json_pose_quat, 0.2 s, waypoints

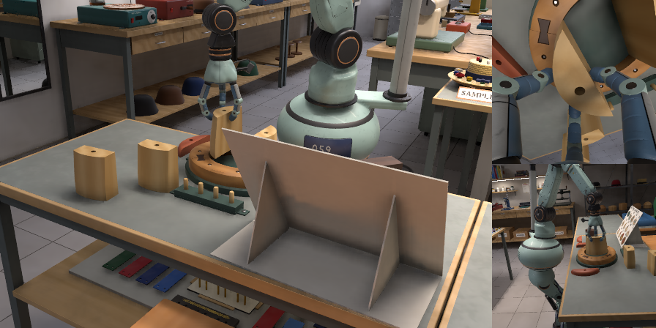R 233 -299 163, 1 3 -100, 99 13 1, 50, tips 0 -33 146, 27 15 149, -29 18 146. Base. Camera 1563 -50 591, -91 -12 -39, -14 99 2
{"arm": {"position": [0.233, -0.299, 0.163], "rotation": [0.009, -0.660, -0.751, -0.014], "gripper": 0.050, "thumb": [0.000, -0.033, 0.146], "index": [0.027, 0.015, 0.149], "middle": [-0.029, 0.018, 0.146]}, "base": [0.000, 0.000, 0.000]}

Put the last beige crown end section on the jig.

{"arm": {"position": [0.232, -0.301, 0.147], "rotation": [0.012, -0.661, -0.750, -0.019], "gripper": 0.035, "thumb": [0.000, -0.027, 0.144], "index": [0.014, 0.008, 0.145], "middle": [-0.018, 0.015, 0.143]}}
